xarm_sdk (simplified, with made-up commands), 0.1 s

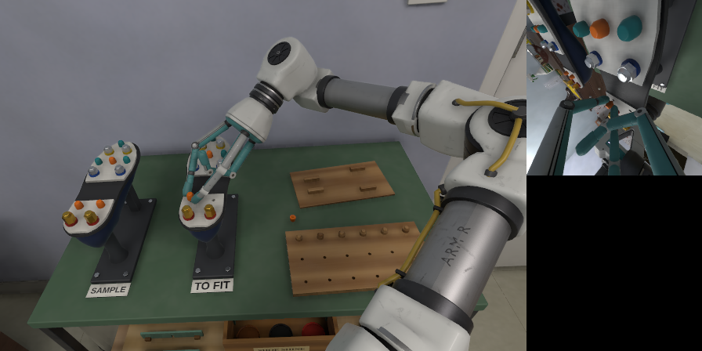R 503 -35 171, -51 63 -58, -57 -76 -32, 34, tips 0 -18 202, -38 -22 122, -7 4 200. Base. Camera 87 -177 590, 74 3 -67, -2 -100 -6
arm.set_servo_cartesian([502.6, -35.4, 171.3, -151.6, 48.4, -14.9])
arm.set_gripper_position(165)
arm.move_thumb(0.0, -17.6, 202.1)
arm.move_index(-38.2, -22.0, 122.4)
arm.move_middle(-7.3, 4.3, 199.8)
base.move(0.0, 0.0, 0.0)

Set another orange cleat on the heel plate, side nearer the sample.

arm.set_servo_cartesian([502.8, -35.4, 168.3, -151.3, 48.5, -14.8])
arm.set_gripper_position(146)
arm.move_thumb(0.0, -15.0, 201.8)
arm.move_index(-38.3, -22.0, 122.5)
arm.move_middle(-5.2, 1.3, 198.8)
base.move(0.0, 0.1, 0.0)
